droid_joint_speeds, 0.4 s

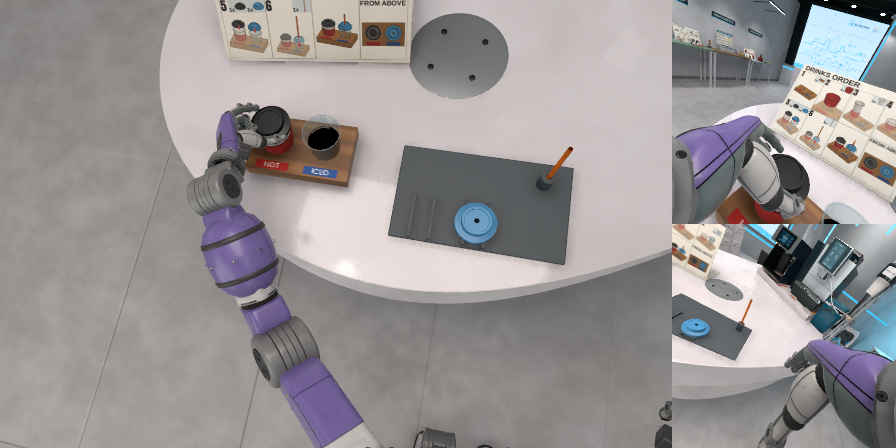R joints 155 47 -76 137 -81 105 -81, 355 -119 249, 0 0 -100, 99 -16 0, 96, tips 15 -12 123, 21 106 124, 4 106 125, -13 107 122. L joints 80 48 8 55 48 -61 38, 658 585 123, 63 -44 -64, -57 -82 -1, 47, tips 15 -4 124, 15 -89 126, 6 -43 71, -10 -41 62. Torso joints 385. Base. Camera 267 236 997, 24 18 -95, 24 -96 -12

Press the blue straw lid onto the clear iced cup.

[0.00, 0.00, 0.00, 0.00, 0.00, 0.00, 0.00, 0.00, 0.000, 0.000, 0.000, 0.000, 0.000, 0.000, 0.000, 0.000, 0.000, 0.000, 0.000, 0.000, -0.03, 0.11, 0.06, 0.14, 0.04, -0.16, 0.05, 0.50, 0.000, 0.000, 0.000, 0.000, 0.000, 0.000, 0.000, -0.001, 0.003, 0.000, 0.001, 0.005, 0.000, 0.000, 0.000, 0.000]
